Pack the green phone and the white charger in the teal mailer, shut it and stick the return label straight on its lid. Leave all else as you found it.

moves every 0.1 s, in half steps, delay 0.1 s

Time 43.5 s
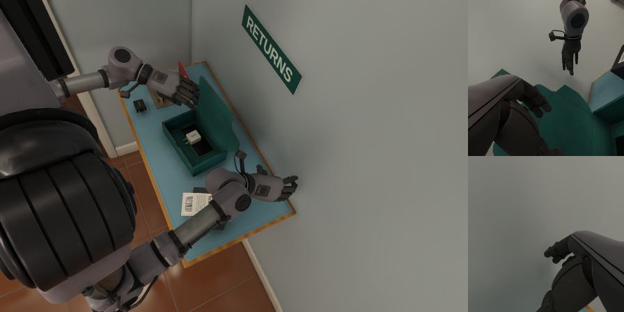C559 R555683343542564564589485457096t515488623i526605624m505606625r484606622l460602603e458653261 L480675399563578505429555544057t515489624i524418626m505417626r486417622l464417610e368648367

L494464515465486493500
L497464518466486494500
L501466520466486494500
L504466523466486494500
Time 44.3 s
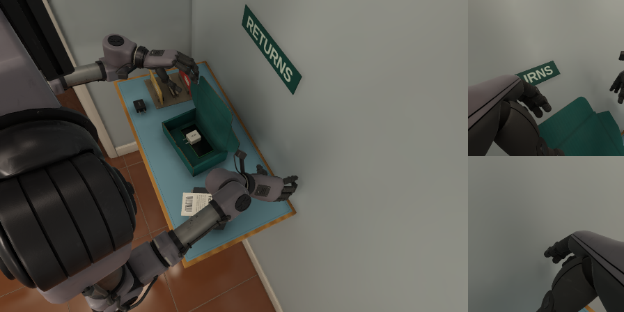C559 R555683343542564564589485457096t515488623i526605624m505606625r484606622l460602603e458653261 L481660407571568480430571495057t515489624i524418626m505417626r486417622l464417610e366646373

L511486532466484497500
L511488532467486499500
L511490532467486499500
L510492531470486499500
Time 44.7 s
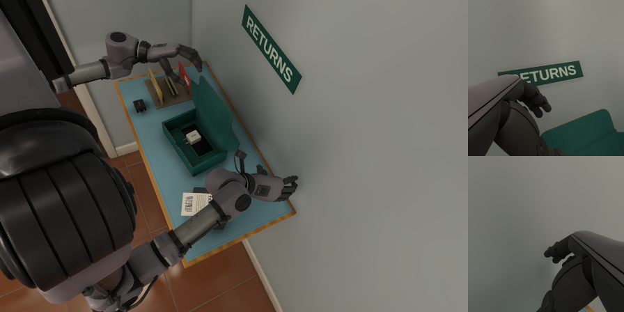C559 R555683343542564564589485457096t515488623i526605624m505606625r484606622l460602603e458653261 L483657414574560471433568469057t515489624i524418626m505417626r486417622l464417610e368647375

L508496525477490498500
L504496515489494499500
L501498507494496499500
hold
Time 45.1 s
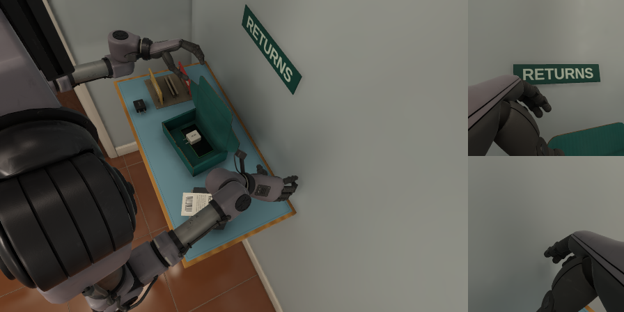C559 R555683343542564564589485457096t515488623i526605624m505606625r484606622l460602603e458653261 L485655418577555468436563455057t515489624i524418626m505417626r486417622l464417610e370647376

hold
hold
L515512493497500505500t500496500i500503500m500504500r500503500l500502500
L528526487493500511500t500493500i499506500m500507500r501507500l501506500
L537534485492500512500t500490500i499509499m500510499r501510500l502509500
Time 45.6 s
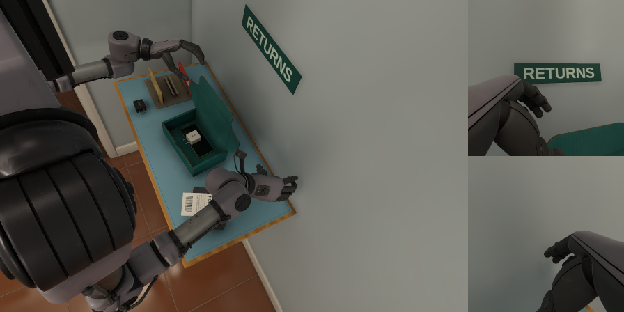C559 R555683343542564564589485457096t515488623i526605624m505606625r484606622l460602603e458653261 L485656418576556467436561454055t515488624i524419626m505418626r486418622l465418610e371647376

L534534485492500512500t500489500i499510499m500511499r501511500l502510500
L528528487495500509500t500490500i499506500m500505500r500505500l502509500
L519518492498500504500t500497500i500504500m500504500r500505500l501504500
L510510494t500497500i500504500m500504500r500504500l501503500
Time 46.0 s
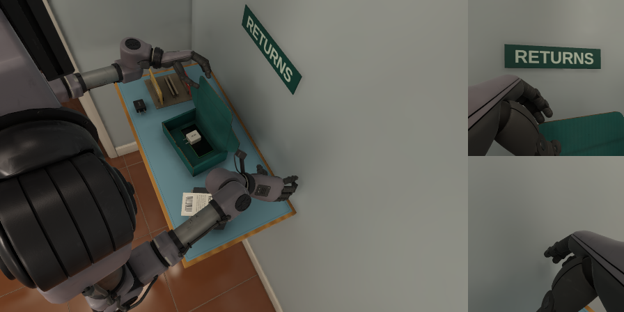C559 R555683343542564564589485457096t515488623i526605624m505606625r484606622l460602603e458653261 L492664414572560464431553451032t515476624i523430625m505430625r487430622l467429610e378650373

Li500502500m500501500
Lt501492498i500504499m500502499
Lt500499500i500501500m500501500
Lt500497499i500502500r500503500l501504500
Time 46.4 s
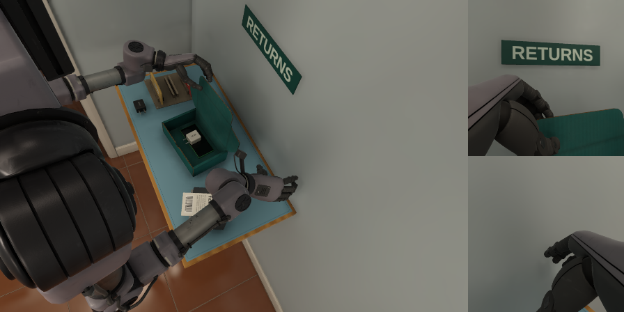C559 R555683343542564564589485457096t515488623i526605624m505606625r484606622l460602603e458653261 L494665413571560464431553451025t515472624i522433625m505432625r487433622l468432610e380650372

Lt500501501m500501501
Lt500497500i500504500m500504500r500505500l501506500
Lt500498501i500504500m500505500r500505500l501506500
Lt500496500i500504500m500505500r500505500l501507500
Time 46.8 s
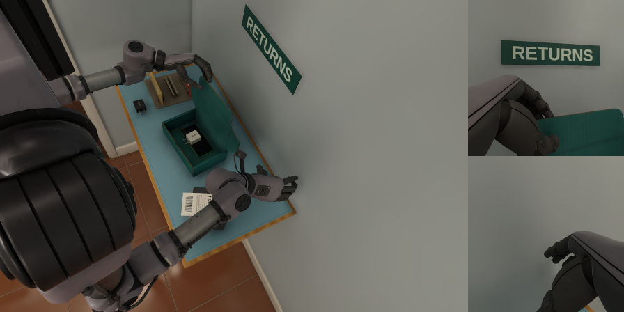C559 R555683343542564564589485457096t515488623i526605624m505606625r484606622l460602603e458653261 L494665413571560464431553451021t515470624i522435625m505435625r488437622l469437610e380650372

Lt500496500i500504500m500505500r500505500l501507500
Lt500496500i500505500m500505500r500505500l501507499
Lt500496500i500505500m500505500r500505500
Lt500496500i500505500m500505500r500505500
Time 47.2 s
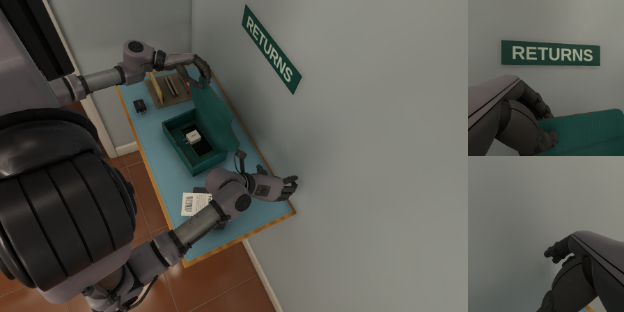C559 R555683343542564564589485457096t515488623i526605624m505606625r484606622l460602603e458653261 L494665413571560464431553451010t515466624i522441625m505441625r488443622l470445610e380650372

Lt500496500i499505500m500505500r500504500l500501500
Lt500501500i500500499m500505500r500503500
Lt500494498i500504498m500500499r500503500l500501500
L500500500t501487495i499507497m500500498
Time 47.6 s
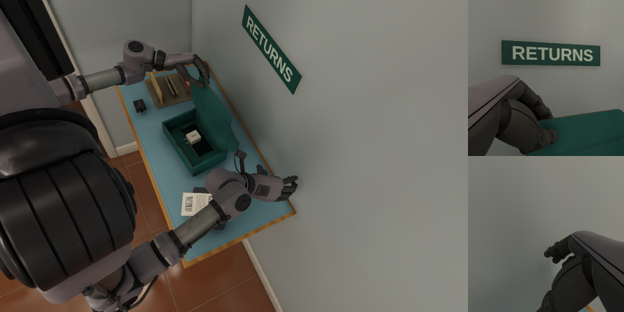C559 R555683343542564564589485457096t515488623i526605624m505606625r484606622l460602603e458653261 L494665414571560464431553451004t515464625i521443626m505447625r489448622l471448609e380650373

Lt502482494i499510497m500501498
Lt502484494
L497500500503500495500t501486495i499511496
L495500497508500488500i499512495m500503499l500501500
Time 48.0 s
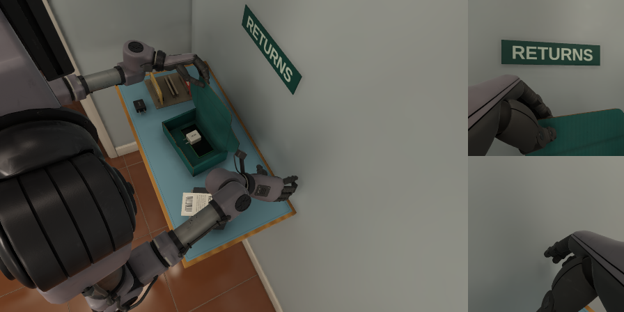C559 R555683343542564564589485457096t515488623i526605624m505606625r484606622l460602603e458653261 L494665413571560464431553451000t515460624i521443626m505447624r489450622l471449609e380650372

L491502492513500481500
L488504492518500475500
L487508490521500472500
L485510489522500471500
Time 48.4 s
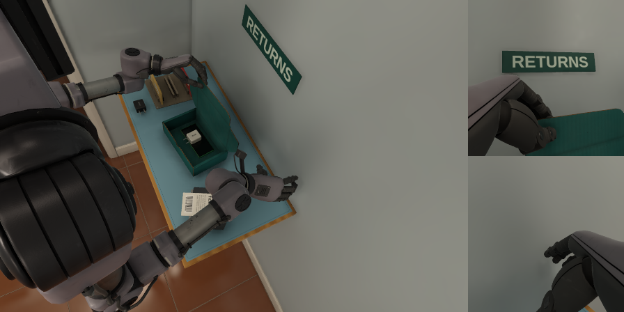C559 R555683343542564564589485457096t515488623i526605624m505606625r484606622l460602603e458653261 L492665412579553469438566456000t516460624i521443626m505448624r489450622l471450609e380651367

L485512489521500469500
L484516487521500469500
L484522487522500471500
L484528487522500471500
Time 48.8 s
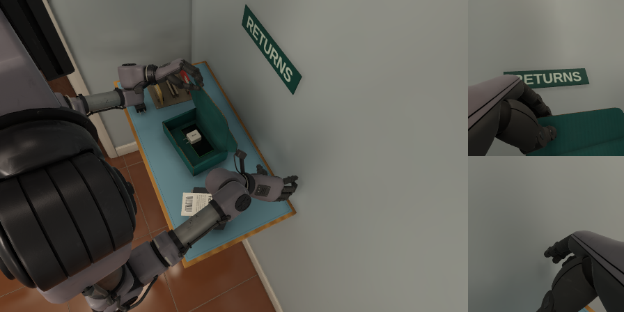C559 R555683343542564564589485457096t515488623i526605624m505606625r484606622l460602603e458653261 L489666410589538476455584468000t517459623i521441626m505448624r489450622l471450609e383652361

L485534489523500468500t498491496i499515495m500504498
L489540491522500471500
L494544492521500472500t496494498
L496544495519500476500i499518494m500508497r500504498
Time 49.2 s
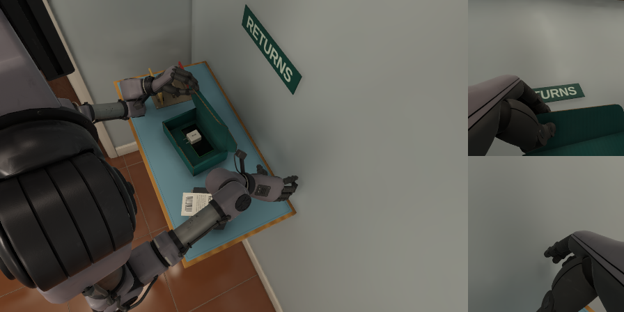C559 R555683343542564564589485457096t515488623i526605624m505606625r484606622l460602603e458653261 L486671408596520482477596483000t518454621i522440626m505445625r489449622l471450609e389653362

L497538497516502482500
L497528497511502488500i499513495m500509495r501510496
L499518498i499510496m500509495r501511495
L499512498500502500500
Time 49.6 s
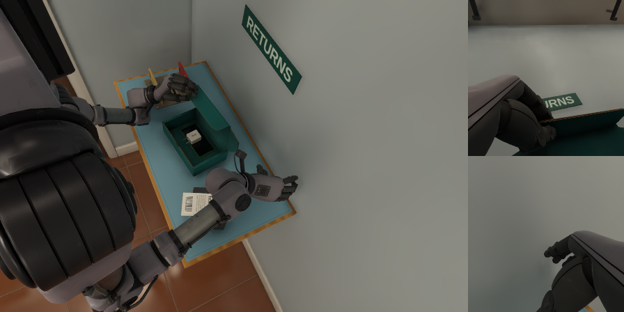C559 R555683343542564564589485457096t515488623i526605624m505606625r484606622l460602603e458653261 L485676408598506484493600495000t515459623i521446625m505445626r489444624l471450609e399653367

Li499507497r501512494
hold
R499500498t500502501i500499501m500498500r500498500l500499501 L496508498t500492497i500505498m500507497r501509496
R499502493496504495500t500505501i500495501m500495500r500495500l501496502 L480502501t500497499i500502499m500502499r500503499
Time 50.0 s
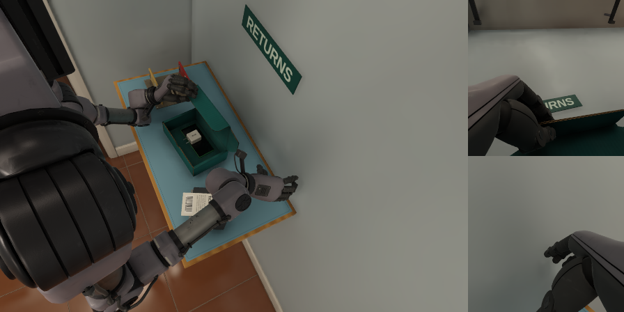C559 R555683343542564564589485457096t515488623i526605624m505606625r484606622l460602603e458653261 L485677408599505484495600496000t515459624i521446625m505445625r489444624l471449609e400652368

R498504486493506488500t500508501i499492501m500492500r501492500l501494503 L460494505t500501500i500499500m500499500r500500501
R498508478488508479500t500509501i499491500m500490500r501490500l501493503 L441488510498500504500r500499500l500499500
R497508471484510474500t500510500i500495499m500489500r501490500l501494503 L437486511498500504500t500501500m500499500r500499500l500498500
R496506470481508471500t500510500i500497498m500489500r501490500l501494503 L453494513498496510500t500502500i500501499r500498500
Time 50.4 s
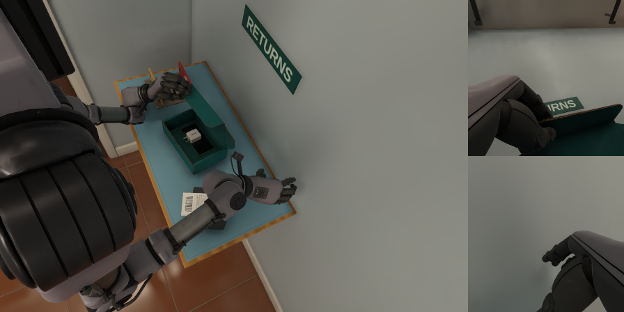C559 R556684340550563559586475455085t515496624i525595627m505598625r485598622l462596606e454652263 L478675409599506484493600496002t515460624i521443626m505443626r488444624l471449609e393653367

R495502473480502470500t500511500i500496499m500489500r501490500l501493502 L472506516497490515500t500503500i500499499m500497500r500496500l499496500
R492498481480492473500t500505500i499493500m500495500r500495500l502492502 L481514521496486524500t500507501i501494500m500494500r499493499l498492500
R488494489481484474500t500504500i499491500m500495500r500495500l501493501 L483518527496482529500t500511501i501490501m500491500r499492499l498489500
R483490498481478477500t500503500i500496500r500496500 L481518534496480529500t500513501i501488501m500489500r499489499l497486501
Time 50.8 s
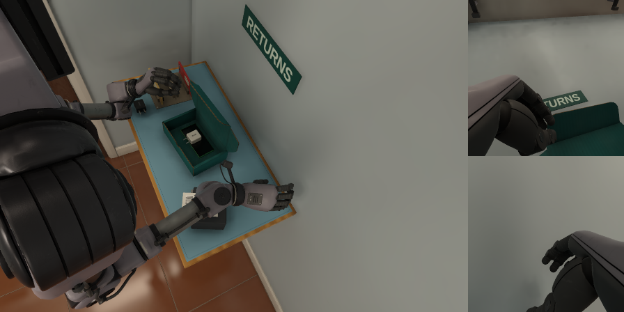C559 R555684334563559550578451460063t515508625i524588626m505585625r486586622l464587609e446651265 L470676413598517490482598493008t515464624i521442625m505440626r488440624l470445609e381652365

R480490507482474479500t500503500i500497500m500497500 L480516538497480528500t500513500i501488500m500489500r499490499l498489501
R477490514486470483500t500507500i500497500m500498500 L481508534498484523500t500512500i501489500m500489500r499489499l498489501
R473490520488468486500t499500500i500499500m500499500 L486502527500490516500t500512500i501489500m500489500r499490499l497488500
R470486523488468486500t500503500i500498500m500499500 L493500516499494508500t500509500i501492500m500491500r499491499l498489499
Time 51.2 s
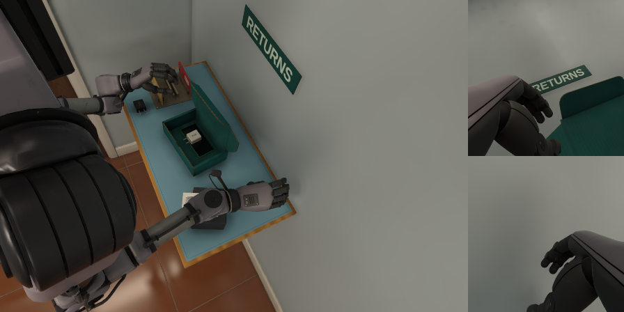C559 R550682335562556555575436482055t515512625i524582626m505582625r486582622l464583610e442650261 L466680421593536502464593487038t515479625i523427625m505427626r487427622l467429610e371649364

R467488525488468486500t500498500i500500499m500501500 L497500505
R467488525490466488500e499498480 Li500498500
R466488528491466489500i500501500e511498470 Ll500499500
R468486527491466489500e501500486
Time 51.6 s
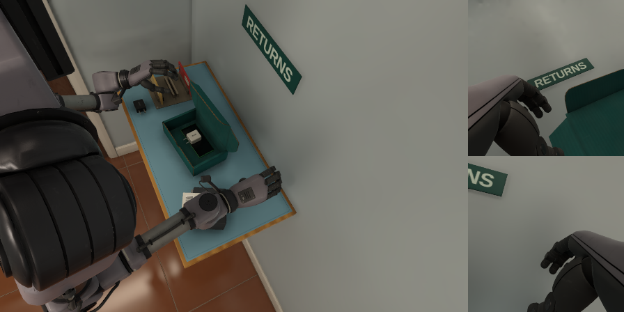C559 R543680341553556564569428506054t515513625i524581625m505582625r486582622l464583610e440649258 L465680423592540504461591486055t514488625i524419625m505418626r486418621l465418609e369649364

R467488525491468489500
R467490525491468489500m500499500
R470488523490468488500
R473486520488468486500
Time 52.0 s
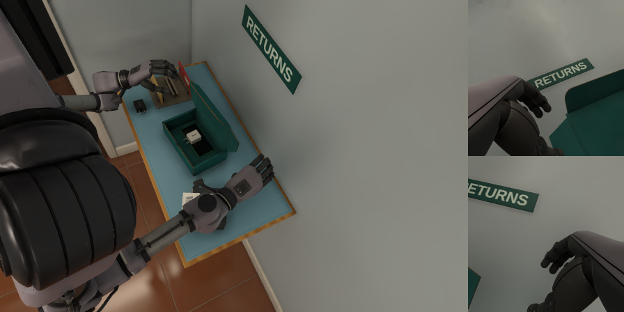C559 R535677347541557571559424527055t515512625i524582625m505582625r486582622l464583610e440649256 L465680423592540504461591486055t514488625i524419626m505418626r486418621l465418609e369649364

R474486519487468485500
R482484515486468483500
R486482512484472484500
R492484509487478487500
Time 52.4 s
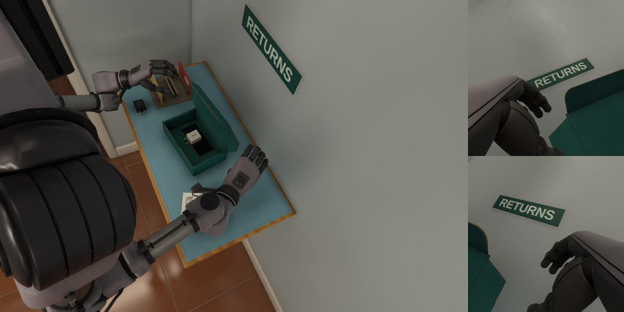C559 R529674351530560574541422547055t515512625i524582625m505582625r486582622l464583610e443649255 L465680423592540504461591486055t514488625i524419626m505418626r486418621l465418609e369649364

R497488505491484492500
R501492502495492497500
hold
R498500501
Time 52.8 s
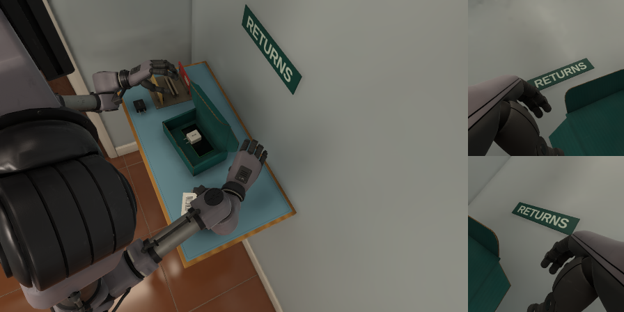C559 R528672352526564572530423557055t515512625i524582625m505582625r486582622l464583610e446650255 L465680423592540504461591486055t514488625i524419626m505418626r486418621l465418609e369649364

R500502500500500500500
hold
R500500500 B498506495
B494519485
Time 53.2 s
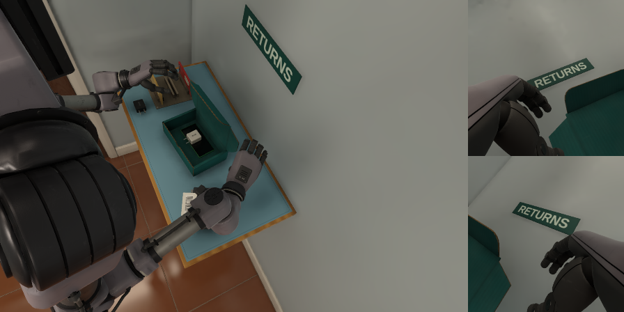C559 R528672352526564572530424557055t515512625i524582625m505582625r486582622l464583610e446650255 L465680423592540504461591486055t514488625i524419626m505418626r486418621l465418609e369649364

B489534474
B486545466
B485551462
B485553460
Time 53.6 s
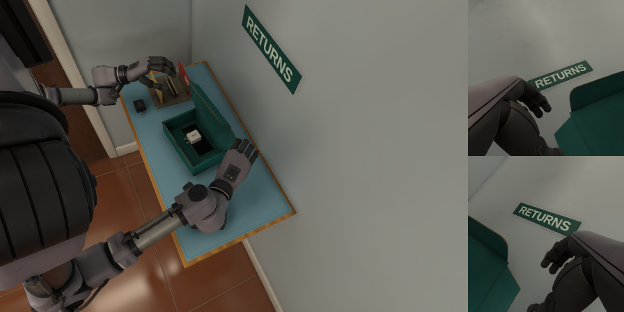C559 R520672352530564571533424555055t515512625i524582625m505582625r486582622l464583610e431650261 L462680427592540498460591488055t514488625i524419626m505418626r486418621l465418609e362649375

B486547464
B488538471
B492524482
B497510493
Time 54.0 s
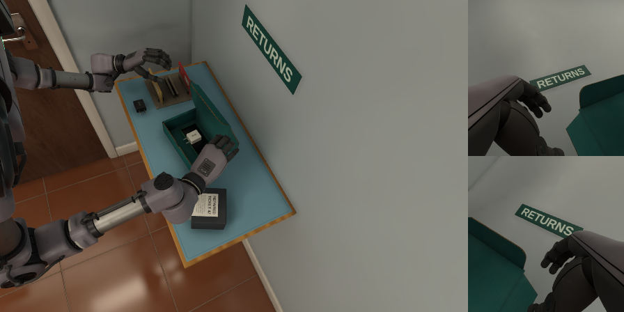C559 R507672354538564567539423551055t515512625i524582625m505582625r486582622l464583610e409650273 L457680435591540488459591493055t514488625i524419626m505418626r486418621l465418609e353649394

hold
hold
hold
hold
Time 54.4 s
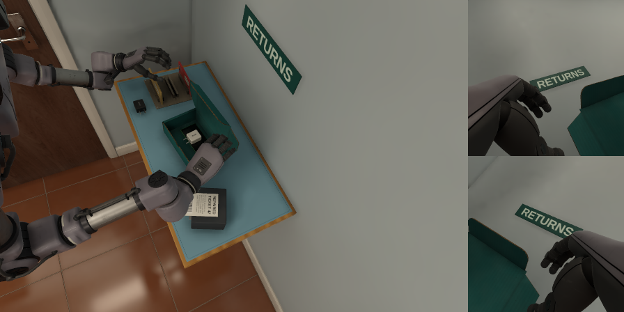C559 R506672355539564566540423551055t515512625i524582625m505582625r486582622l464583610e406650275 L457680436591540487459591493055t514488625i524419626m505418626r486418621l465418609e352649396

hold
R502500501 L503502500
R513506506 L515508504499498504500
R528510513502502501500 L531514510500496510500
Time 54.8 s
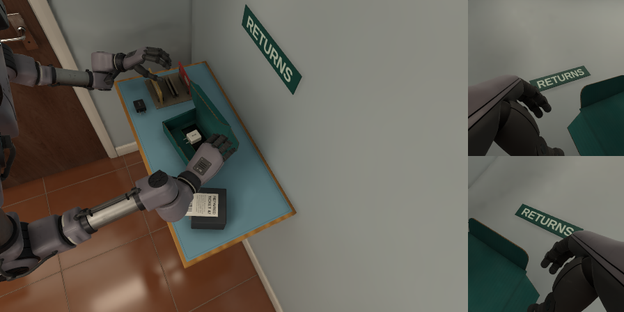C559 R506672355539564566540424551055t515512625i524582625m505582625r486582622l464583610e407650275 L457680436591540487459591493055t514488625i524419626m505418626r486418621l465418609e352649396

R553514520 L556516517499492517500
R571518524502502501500 L576516524499488523500
R582518529502502501500 L584512520501482524500
R583520534 L581504512504476524500
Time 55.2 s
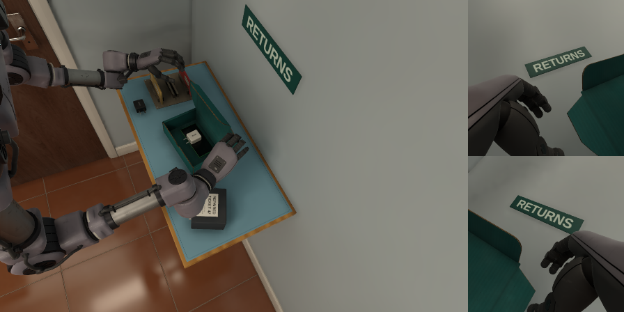C559 R518676360539564567541423549055t515512625i524582625m505582625r486582622l464583610e417652279 L470684440585552493448584489055t514488625i524419626m505418626r486418621l465418609e360651397

R575524538497500497500 L567494503506474521500
R562522541494500495500 L554486500506476515500
R543518535 L536484501505480509500
R527514527499500502500 L520486504503484505500
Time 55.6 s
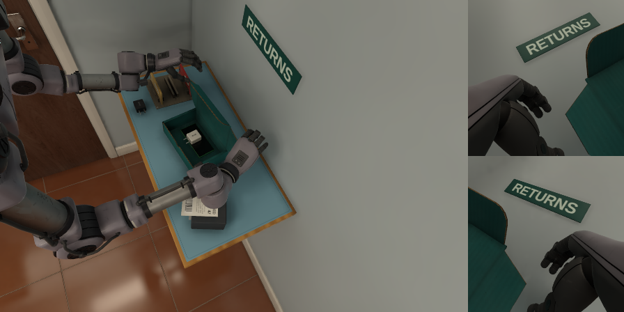C559 R533680368540564566540423551055t515512625i524582625m505582625r486582622l464583610e434653286 L484683442577563510439577482055t514488625i524419626m505418626r486418621l465418609e369653391

R510508513 L507492501
hold
L500500500
hold
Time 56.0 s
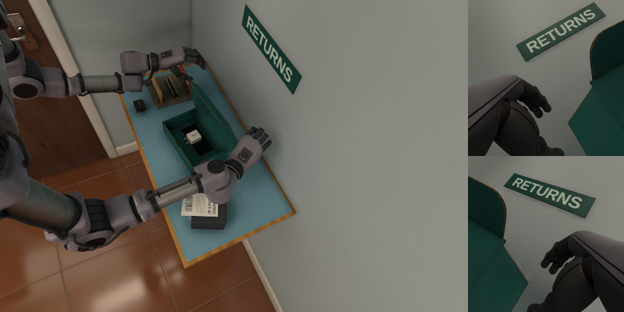C559 R536682371539565565540424551055t515512625i524582625m505582625r486582622l464583610e438653290 L485682442576564514439577479055t514488625i524419626m505418626r486418621l465418609e371653388

hold
hold
R491500511500504500500 L506500487500496500500
R482500522500506500500 L514500473500494500500
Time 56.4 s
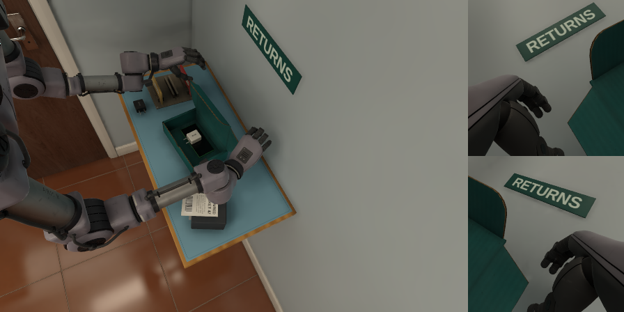C559 R536682371540565565540424551055t515512625i524582625m505582625r486582622l464583610e438653290 L486682442576564515439577479055t514488625i524419626m505418626r486418621l465418609e371653388

R479500522 L514500470
R482500516501502498500 L509500476500496500500
R482500509 L502500481
R482502503 L497500482
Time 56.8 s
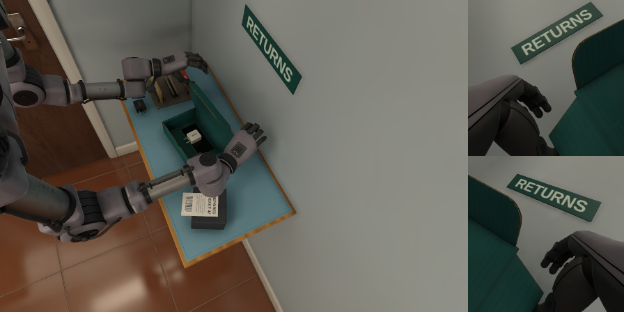C559 R532682375542564564541423549055t513511624i524582625m505582625r486582622l464583610e433653295 L488682437575564517440577477055t513488624i524419626m505418626r486418621l465418609e374653381

R479502501 L493500484t503500500
R478500498t505501500 L491500482t505499500
R476502498t507502500 L488500480t507499500
R474502497t508503500 L488500477t508498501
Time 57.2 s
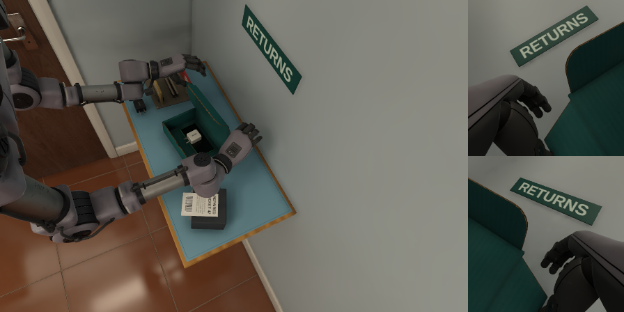C559 R528682374542564564541424550057t510510624i524582625m505582625r486582622l464583610e429653294 L486682433575564517439576478057t510490624i524419626m505418626r486418621l465418609e372653378

R472502500t509503501 L490500474498500499500t509497501
R472502503502500504500t510503501 L493500471498502499500t510497501
R471500507502496501500 L497500472498504499500t509497500
R474502510502492501500 L502502473498508499500
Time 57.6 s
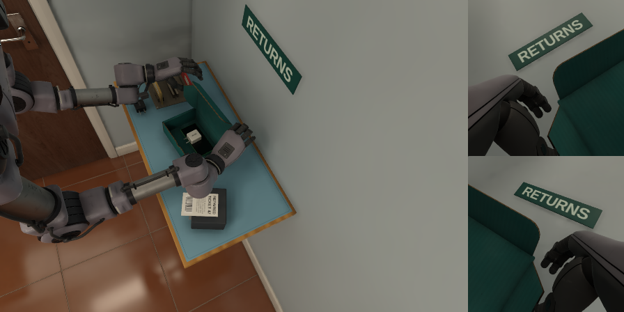C559 R522682373541565565541424550054t516512624i524582625m505582625r486582622l464583610e424653294 L484682428575564516439576479056t516489625i524419626m505418626r486418621l465418609e369652375

R477502512502490501500 L505500475498510499500
R483500512500488500500t502500500 L506500479500512500500t502499500
R486500511500488500500t501500500 L505500484500512500500t501499500
R488500511502488501500i500499500 L507500485498512499500t500498500
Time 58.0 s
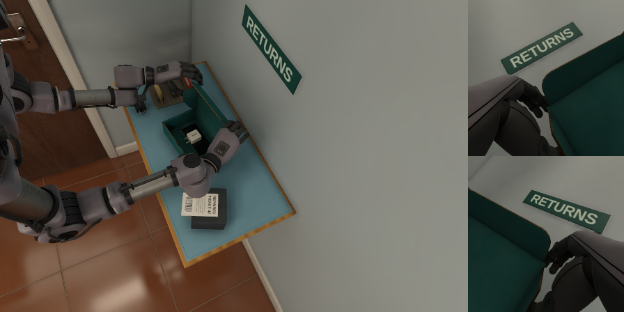C559 R518682376536565568537424553055t518512625i524583625m505582625r486582622l464583610e423653294 L485682423576564510437576483055t519488624i524419626m505418626r486418621l465418609e368652374

R489500514502488501500t500501500 L509500486498512499500
R489500514500488500500t500501500 L510500485500512500500t500498501
R489500514500488500500t500501500i500498500 L510500485500512500500
R489502514500488500500t500502500 L510500485498512499500t500497501
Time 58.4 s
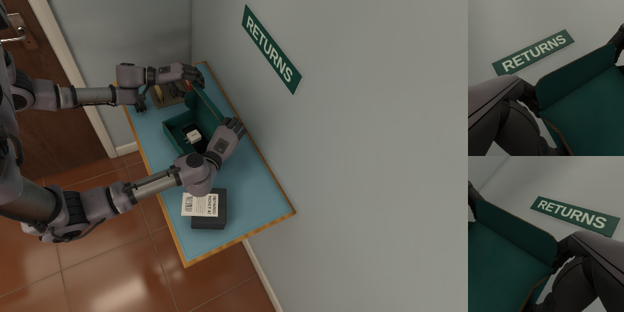C559 R515682378529565570533424556056t516511624i524583625m505582625r486582622l464583610e424653294 L486682420576565503436576489057t516489625i524418626m505418626r486418621l465418609e369653377

Lt500497500
R496500505t500503500i500498500 L503500497t500498500m500501500r500501500l500501500
Ri500498500 Lt500494499i500503499m500502499r500505500l501504500
Lt500489498i500506499m500504499r501506500l501505500
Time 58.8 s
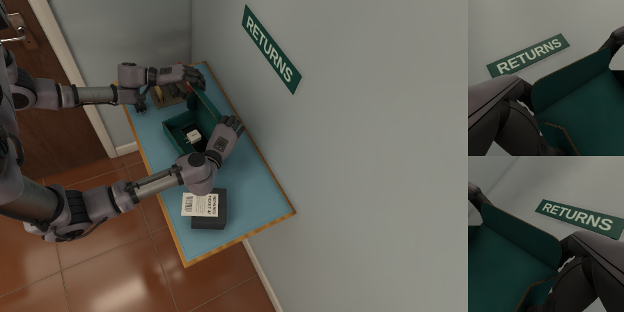C559 R514682380526565571530424558056t515510624i524582626m505582625r486582622l464583610e426653295 L487682418577564500436576491056t515489625i524418626m505418626r486418621l465419609e369653378

R500502500i500499500m500498500r500498500 L500502500t501485498i499508499m500504499
R489508494503498500500t500506500i500500499m500495500r500495500l501496500 L489508494500502500500t501485498i499508500
R480516486503496500500t500509500m500492500r501492500l501493500 L477516487500504500500t502484498i499511500m500505500r500501500l500501500
R474522481500494500500t500512500m500490500r501490500l502491500 L471520482t502486498i499511499m500506500r500504500l501504500
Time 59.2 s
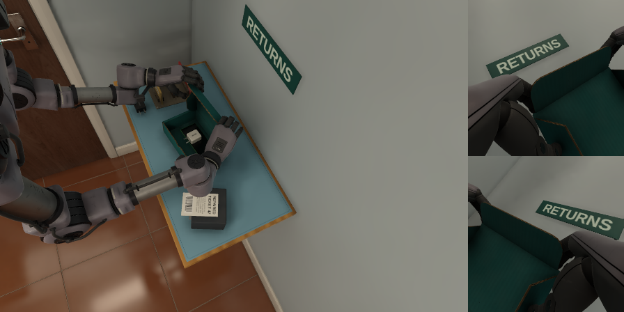C559 R512683379526564572530424557053t514512624i524583625m505578625r486579622l465580610e425653294 L486683417576564499436576492043t514480624i523422625m505422624r487424621l466423609e369653378

R472524480500492500500t501512500i500500501m500495500r500495500l502491500 L470524480500504500500t502488498i499512499m500506500r501506500l501506500
R477524481500494500500t501505500m500495500r500495500l501497500 L473526483500506500500t502489498i499513498m500505499r501507500l501507500
R481522485500494500500t502503499i500496500m500500499r500501500 L476526488500506500500t502490498i499512498m500505499r501506500l501506500
R486522486500492500500t502503499i500495500r500501500 L479524491500506500500t502491498i499510498r500505500l501504500
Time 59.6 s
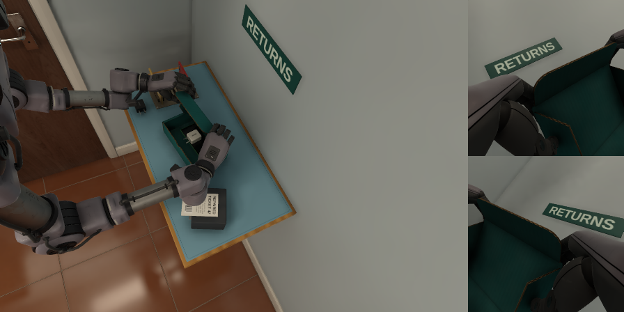C559 R507688375522564573527424559041t514520625i524583626m505570625r487570622l467572610e424653288 L480688414576564497436576494027t514471623i523429625m505430624r487430621l467430609e365652376

R489522486500492500500t502506499i499493500m500498500r500501500l500499500 L481524492500508500500t502492498i499510498m500503500l501503500
R487522487500494500500r500497500l501497500 L482526493500508500500m500503501r500503500l501503500
R489524488502494501500m500497500r500496500l501496500 L483526496500506500500t501494499i499511498m500503500
R492522488502492501500t501505500i500497500m500497500r500496500l501496500 L484526495500506500500i499511498r500502500l500502500
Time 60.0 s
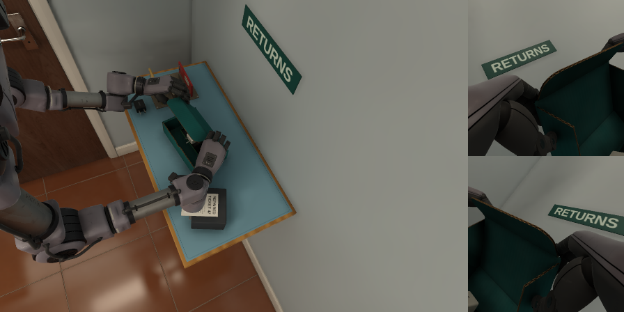C559 R504693372519564574524424560033t514524624i523575625m505568625r487570622l467570610e425653284 L476692412576564493436577497019t515466621i522431625m505434624r488435621l468434609e363652377

R493520489500492500500m500497500r500497500 L485526496500508500500t500497500m500502500r500502500l500502500
R494520492500494500500t501505500i500497500m500497500r500497500l500498500 L488524498502506501500t500500501i500507499m500501500r500502500l500502500
R495518493500496500500t501506499i500497499m500497499r500497500l501497500 L491522498502506501500t500503502i500505500m500499501
R497516495500496500500t501506499i500497500m500497500r500497500 L494522498t500505502i500503500
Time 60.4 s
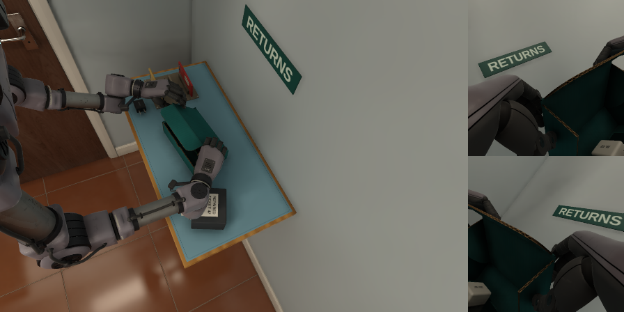C559 R502697370515564575521424561028t514526624i523572625m505565625r488566622l468567610e428653282 L473696411576564489436577500017t514466622i522433625m505436624r488437621l469437609e362652379

R497516497500496500500t501506499i500497500l501497499 L496522499499504502500t501504501i500502500m500498501
R498510496i500498500m500498500r500498500 L497514497t501504500
R498504499t501506499i500498499m500497499r500498500l500498500 Li500501500
Rt501504499r500498500 L498504499502500501500t501503501m500499500
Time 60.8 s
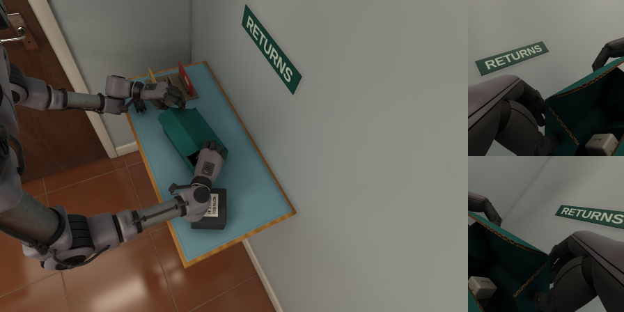C559 R502700369513564576519424561023t514528624i523570625m505563625r488563622l469563609e430653281 L472699411576564487436577502022t514470623i522433625m505434625r488438621l469437609e363652380

Rt501502500i500499500 Lt501503501
Rt501501500m500498500l500499500 Li500501500
Rt501500500i500500501
Ri500501500
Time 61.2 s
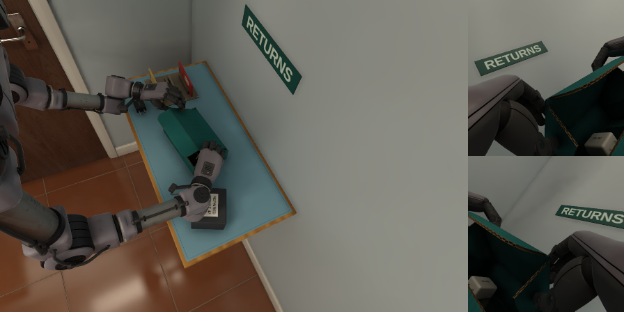C559 R502700369513564575519424562023t514528624i522569625m505563625r488561622l469562609e430653281 L472700411576564487435576502025t514473624i522432626m505433625r488438621l469437609e363652380

L500502500i500501500
Rt501501500 Lt501502500
R506498489t501500500m500499500
R516496471t501500500m500501500
